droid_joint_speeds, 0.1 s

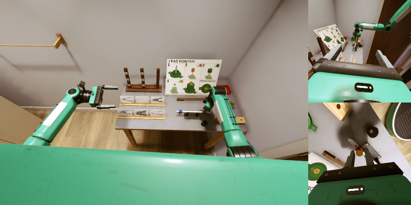R joints 22 16 -9 68 18 -88 125, 601 -345 100, -1 0 -100, -84 54 0, 31. L joints 9 40 -16 86 128 -75 83, 521 247 329, 8 -99 -7, -100 -8 -6, 110. Torso joints 884. Base. Camera 125 5 911, 54 3 -84, 6 -100 0

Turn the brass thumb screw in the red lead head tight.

[0.03, 0.15, -0.28, 0.01, 0.23, 0.05, -1.06, 0.72, 0.00, 0.00, 0.00, 0.00, 0.00, 0.00, 0.00, 0.00, 0.000, 0.000, 0.000, 0.00]
